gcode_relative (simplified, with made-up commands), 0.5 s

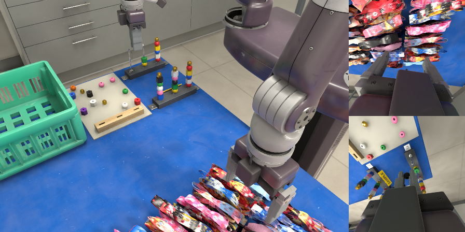R 300 -415 128, 1 1 -100, -22 -98 -1, 17. L 373 179 107, 0 0 -100, 0 -100 0, 94. Base. Camera 650 329 566, -41 -61 -68, -83 56 0

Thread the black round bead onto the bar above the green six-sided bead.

T1 G91 G1 X-30.2 Y-21.0 Z5.8 A0.0 B0.0 C11.9 S0.0
T2 G91 G1 X0.2 Y-0.3 Z0.0
